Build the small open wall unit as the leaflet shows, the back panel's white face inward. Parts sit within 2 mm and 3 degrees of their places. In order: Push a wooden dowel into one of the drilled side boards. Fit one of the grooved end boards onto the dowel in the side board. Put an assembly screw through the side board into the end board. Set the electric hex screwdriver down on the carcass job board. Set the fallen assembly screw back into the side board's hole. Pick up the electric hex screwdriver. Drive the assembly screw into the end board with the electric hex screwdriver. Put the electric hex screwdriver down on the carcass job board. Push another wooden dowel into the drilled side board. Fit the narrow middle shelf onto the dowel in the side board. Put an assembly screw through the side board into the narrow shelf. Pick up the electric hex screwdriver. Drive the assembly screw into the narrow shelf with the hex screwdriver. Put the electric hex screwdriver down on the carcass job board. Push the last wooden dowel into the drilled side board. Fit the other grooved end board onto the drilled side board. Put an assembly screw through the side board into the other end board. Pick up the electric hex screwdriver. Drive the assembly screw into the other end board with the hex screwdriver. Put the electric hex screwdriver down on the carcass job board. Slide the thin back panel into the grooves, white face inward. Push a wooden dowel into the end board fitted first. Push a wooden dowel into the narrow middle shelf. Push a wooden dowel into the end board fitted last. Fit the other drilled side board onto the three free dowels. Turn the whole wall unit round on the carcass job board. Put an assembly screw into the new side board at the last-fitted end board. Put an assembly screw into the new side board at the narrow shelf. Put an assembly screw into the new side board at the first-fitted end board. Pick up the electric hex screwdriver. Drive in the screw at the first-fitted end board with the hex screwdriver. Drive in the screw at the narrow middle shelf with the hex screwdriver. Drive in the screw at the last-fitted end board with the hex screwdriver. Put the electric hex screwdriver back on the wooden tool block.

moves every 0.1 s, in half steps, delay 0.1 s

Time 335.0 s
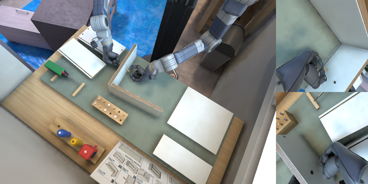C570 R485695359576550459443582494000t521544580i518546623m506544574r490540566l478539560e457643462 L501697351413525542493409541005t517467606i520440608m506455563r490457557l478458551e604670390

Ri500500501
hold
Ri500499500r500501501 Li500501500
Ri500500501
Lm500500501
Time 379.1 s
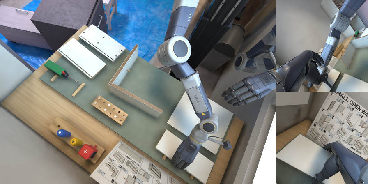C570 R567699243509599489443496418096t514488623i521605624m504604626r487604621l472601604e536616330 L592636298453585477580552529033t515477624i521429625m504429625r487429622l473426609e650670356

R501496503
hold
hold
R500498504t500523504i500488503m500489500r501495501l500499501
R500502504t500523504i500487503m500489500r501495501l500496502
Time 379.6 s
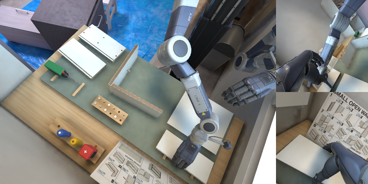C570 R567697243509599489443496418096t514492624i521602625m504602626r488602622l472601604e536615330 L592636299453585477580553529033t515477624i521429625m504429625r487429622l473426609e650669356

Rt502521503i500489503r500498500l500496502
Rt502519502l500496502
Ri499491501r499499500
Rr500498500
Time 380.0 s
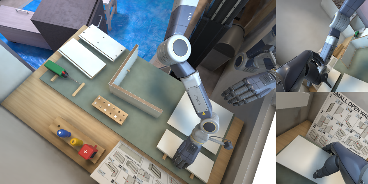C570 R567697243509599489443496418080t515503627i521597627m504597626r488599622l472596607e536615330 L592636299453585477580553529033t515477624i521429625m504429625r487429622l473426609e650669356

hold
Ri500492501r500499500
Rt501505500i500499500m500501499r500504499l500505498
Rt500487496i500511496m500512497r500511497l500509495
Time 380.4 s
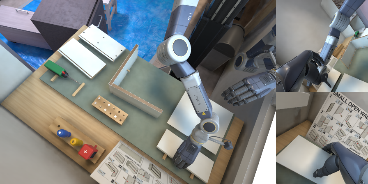C570 R567697243509599489443496418079t515503627i521597626m504597626r488598622l472595607e536615330 L592636298453585477580552529033t515477624i521429625m504429625r487429622l473426609e650670356

Rt499475491i500518492m500516495r500517495l500517489
Rt499474491i500517493m500516495r500515495
Rt500481491i500509496
Rt501490494l499505496
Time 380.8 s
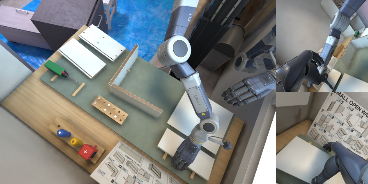C570 R567698243509599489443497418096t514479618i521615619m504615620r488616617l473610598e536616330 L592636298453585477580552529033t515477624i521429625m504429625r487429622l473426609e650670356

hold
Rt501502501
Rt500505503
hold
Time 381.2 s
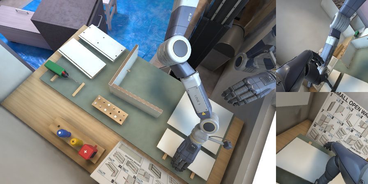C570 R567698244509599489443496418096t516474615i521616619m504617620r488617616l473611598e536616330 L592636298453585477580552529033t515477624i521429625m504429625r487429622l473426609e650670356

hold
Rt501501501
Rt500501501
R499496502
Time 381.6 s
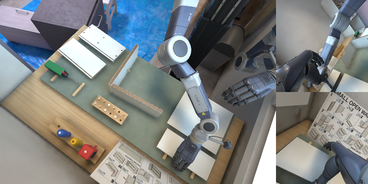C570 R567698244509599489443496418096t516477617i521616619m504617620r488617616l473611597e536616330 L592636298453585477580553529033t515477624i521429625m504429625r487429622l473426609e650670356

R499494502
R499492502
R501492503
R501492503
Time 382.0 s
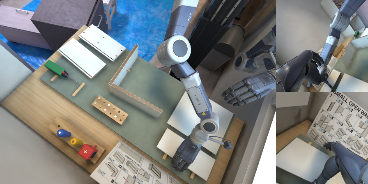C570 R567697243509599489443496418096t515478618i521616619m504617620r488617616l473611597e535615330 L592636298453585477580552529033t515477624i521429625m504429625r487429622l473426609e650670356

hold
R501496503
hold
hold
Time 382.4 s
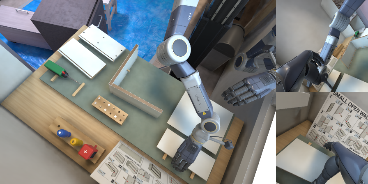C570 R567696243509599489443496418096t515478618i521616619m504617620r488617616l472611597e535615330 L592636298453585477580552529033t515477624i521429625m504429625r487429622l473426609e650670356

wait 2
R502496505497500501500t500502500i500497501m500499500r500497501l499500500
R504494509495500504500t500509503i500494502m500497501
R505494512495500506500t500503501i500497501m500499500r500498501
R507494513492498507500t500509503i500496502m500497501l500501499
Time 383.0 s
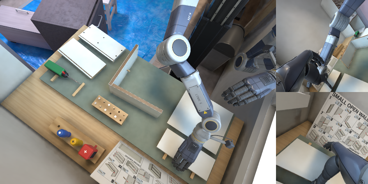C570 R568696244508599488443494418096t515481619i521613620m504615620r488615617l472610598e535615330 L592636298453585477580552529033t515477624i521429625m504429625r487429622l473426609e650670356

R506494510493500505500t500514504i500493503m500496501
R505496507496500503500t500516504i500492503m500495501
R502498505499500502500t500491497i500505498m500501500
R498498504t500483495m500503500
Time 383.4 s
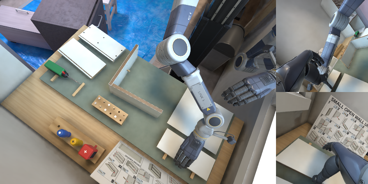C570 R569695246504598483444488418096t515496623i521605623m504611621r488615617l473609599e535614330 L592636298453585477580552529033t515477624i521429625m504429625r487429622l473426609e650670356

Rt500481494
Rt500494498
Rt500501500
hold
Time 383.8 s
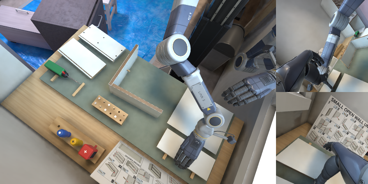C570 R569695246503599483444488418096t515480619i521613620m504614621r488615617l473609599e535614330 L592636298453585477580552529033t515477624i521429625m504429625r487429622l473426609e650670356

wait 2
R501502503
R501506503
R501512503e510504498
R499516502e512506499
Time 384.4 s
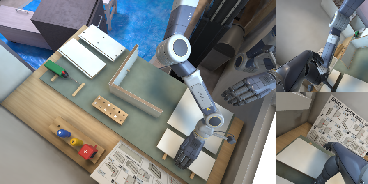C570 R569697246503599483444488418096t515480619i521613620m504614621r488615617l473609599e536615330 L592636298453585477580552529033t515477624i521429625m504429625r487429622l473426609e650669356

R501518503e514510499
R501518503
R501514503
R499508502
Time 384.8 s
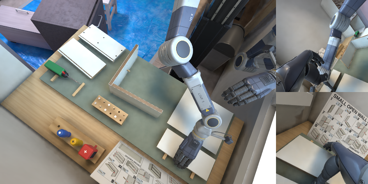C570 R569701246503599483444488418096t515480619i521613620m504614621r488615617l473609599e538617330 L592636298453585477580552529033t515477624i521429625m504429625r487429622l473426609e650669356

hold
hold
hold
Rt500505503i500496503m500495503r500495503l499492505
hold
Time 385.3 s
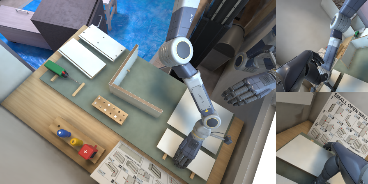C570 R569701246503599483444488418096t515481619i521613620m504613622r488613618l472606601e538617330 L592636298453585477580552529033t515477624i521429625m504429625r487429622l473426609e650669356

Rt500505503i500494504m500495503r500495503
Rt500504502i500493503m500495502r500495502l500495502
Rt500502501i500493503m500495502r500495501l500495502
Rt500499500i500498501m500495501r500495501l500495502
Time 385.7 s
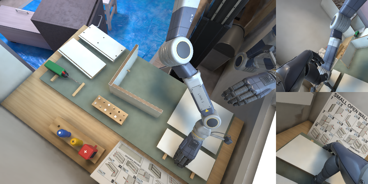C570 R569701246503598483444488418096t515484621i521607624m504606625r488606621l473594607e538617330 L592636298453585477580553529033t515477624i521429625m504429625r487429622l473426609e650669356

Rt500500499m500495500r500494500l500494502
Rt500508503i500497501m500500499r500499500l499508497
Rt500520505i500492502m500498500r500498500l499510496
Rt500529506i500488503m500496501r500497501
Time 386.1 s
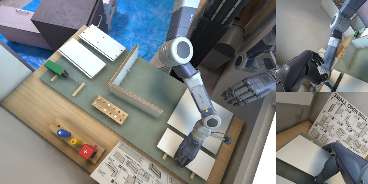C570 R569701246503599483444488418096t515483621i521606624m504604625r488604621l473594607e538617330 L592636298453585477580552529033t515477624i521429625m504429625r487429622l473426609e650669356

Rt500531506i500486504m500493502r500495501l499503498
Rt500529505i500485504m500492501
hold
hold
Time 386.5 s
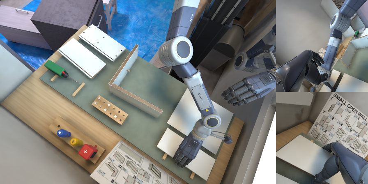C570 R570701246504599483444488418096t515486622i521606624m504605625r487605621l472600604e538617330 L592636298453585477580552529033t515477624i521429625m504429625r487429622l473426609e650669356

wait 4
R499498502
hold
R497496501t500527504i499484504r500493502
R499494502
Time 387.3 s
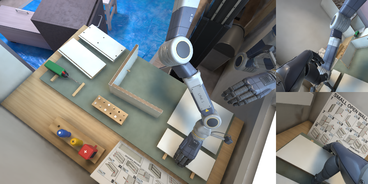C570 R569701246504599483444488418096t515487623i521606624m504605625r487605621l472600604e538617330 L592636298453585477580552529033t515477624i521429625m504429625r487429622l473426609e650669356

R499494502
hold
R499494502t499526504i500484504r501494501
R499494502
hold
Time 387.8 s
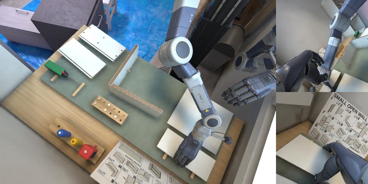C570 R569700246503599483444488418096t516487622i521606624m504605625r487605621l472600604e538616330 L592636298453585477580552529033t515477624i521429625m504429625r487429622l473426609e650669356

hold
hold
Rt498526504m501491501
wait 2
R500494504
hold
R499492502t497525504
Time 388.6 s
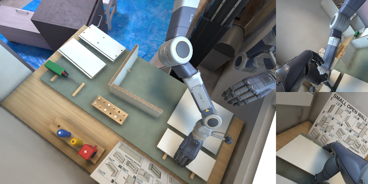C570 R570700246503599483444488418096t515487622i521606624m504605625r488605621l472600604e537616330 L592636298453585477580552529033t515477624i521429625m504429625r487429622l473426609e650669356

R499492502
R499492502
R498490504
R498490504
